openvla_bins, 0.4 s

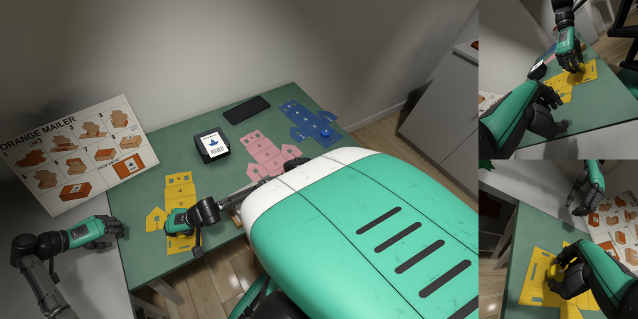R -191 245 848, -2 51 86, -100 -6 1, 28, tips 15 25 124, 21 68 125, 3 68 125, -13 62 122, -27 64 110. L -391 248 796, 22 44 87, -75 65 -13, 30, tips 15 -25 124, 21 -69 125, 4 -69 125, -12 -70 122, -27 -72 109. Base. Camera 861, -2 -60 -80

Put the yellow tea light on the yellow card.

128 135 137 128 128 128 35 127 129 127 128 127 127 128 128 128 128 128 128 128 128 128 128 128 128 128 128 128 79 128 128 128 128 128 128 128 128 128 128 128 128 128 128 128 128 128 128
